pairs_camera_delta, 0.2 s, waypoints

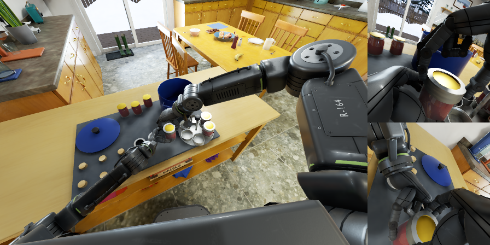R -64 26 556, 1 61 79, -99 -10 10, 48, tips 13 8 104, 20 69 105, 5 70 105, -8 36 47, -18 35 43. L -66 57 593, 81 -1 59, 43 71 -56, 48, tips 13 -10 104, 20 -70 106, 5 -70 106, -8 -36 47, -18 -35 43. Base. Camera 583, 0 -62 -79

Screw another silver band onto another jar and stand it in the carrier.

R: position x=-2 y=+0 z=-1 rotation rx=-0.4 ry=+15.9 rz=+21.2 grip=-15 thumb thumb_x=+3 thumb_y=+39 thumb_z=-12 index index_x=-2 index_y=-20 index_z=-3 middle middle_x=+0 middle_y=-21 middle_z=-6 ring ring_x=+0 ring_y=+0 ring_z=+0 little little_x=+0 little_y=+0 little_z=+0 | L: position x=-1 y=+0 z=-1 rotation rx=+0.4 ry=-10.0 rz=-12.8 grip=-15 thumb thumb_x=+0 thumb_y=-12 thumb_z=-1 index index_x=-1 index_y=+7 index_z=-1 middle middle_x=+0 middle_y=+10 middle_z=-2 ring ring_x=+0 ring_y=+0 ring_z=+0 little little_x=+0 little_y=+0 little_z=+0 | base forward=+0 left=+0 turn_left=+0.0
